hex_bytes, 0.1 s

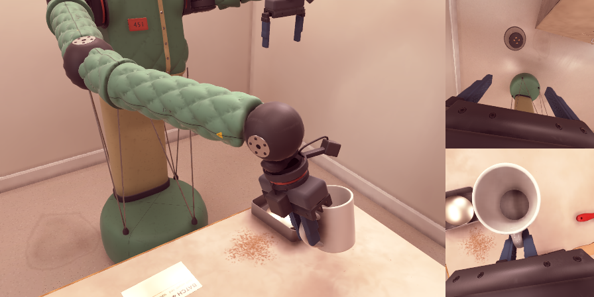R 147 477 514, 34 94 -4, 57 -24 -79, 14. L 175 331 1181, 0 100 0, -84 0 -54, 110. Camera 587, 0 51 86, 100 0 0

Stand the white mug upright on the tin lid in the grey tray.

80E7E17FB7F67EF853FFF800800800800800800000
